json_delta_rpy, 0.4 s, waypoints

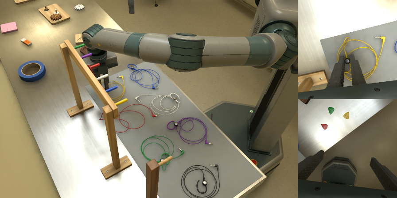R 682 -33 173, 0 0 -100, 0 -100 0, 128. L 716 387 16, 0 0 -100, -77 -64 0, 15. Camera 373 1110 847, 13 -64 -75, -98 -21 1

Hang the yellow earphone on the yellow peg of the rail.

{"right": {"position": {"x": 0.0, "y": 0.0, "z": 0.1}, "rotation": {"roll": 0.1, "pitch": -0.1, "yaw": 0.0}}, "left": {"position": {"x": -54.8, "y": 55.6, "z": 107.9}, "rotation": {"roll": 16.3, "pitch": -7.6, "yaw": -19.1}, "grip": 0.08}}
